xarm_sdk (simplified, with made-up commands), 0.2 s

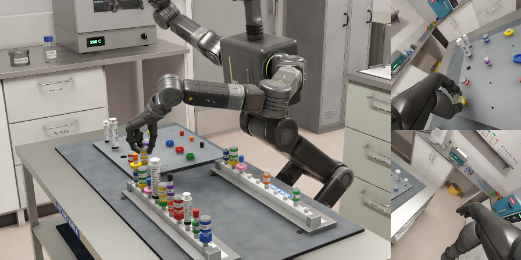R 370 -396 1272, 0 0 -100, 100 0 0, 96, tips 15 -12 123, 21 106 124, 4 106 125, -13 107 122, -28 104 102. L 626 257 941, 0 0 -100, -57 82 0, 14, tips 14 -30 125, 25 -57 126, 6 -61 125, -10 -40 62, -21 -40 56. Base. Camera 1241 1654 1534, -46 -82 -33, -87 50 -2
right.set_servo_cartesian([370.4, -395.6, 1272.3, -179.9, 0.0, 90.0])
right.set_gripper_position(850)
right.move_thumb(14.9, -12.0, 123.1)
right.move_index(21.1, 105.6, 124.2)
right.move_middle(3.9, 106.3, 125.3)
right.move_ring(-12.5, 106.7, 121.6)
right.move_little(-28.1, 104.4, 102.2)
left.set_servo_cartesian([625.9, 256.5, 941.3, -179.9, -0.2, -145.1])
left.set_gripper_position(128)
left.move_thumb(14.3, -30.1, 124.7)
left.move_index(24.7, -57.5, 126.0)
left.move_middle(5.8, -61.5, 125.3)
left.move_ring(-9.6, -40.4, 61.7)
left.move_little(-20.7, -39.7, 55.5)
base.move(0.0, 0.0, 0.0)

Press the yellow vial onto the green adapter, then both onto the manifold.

right.set_servo_cartesian([370.4, -395.5, 1272.3, -180.0, 0.0, 90.0])
left.set_servo_cartesian([587.1, 257.3, 952.5, -179.7, -0.2, -136.0])
left.set_gripper_position(1)
left.move_thumb(18.0, -53.6, 116.6)
left.move_index(21.7, -44.3, 121.1)
left.move_middle(5.6, -51.0, 120.5)
left.move_ring(-9.6, -40.4, 58.7)
left.move_little(-20.8, -39.6, 53.6)
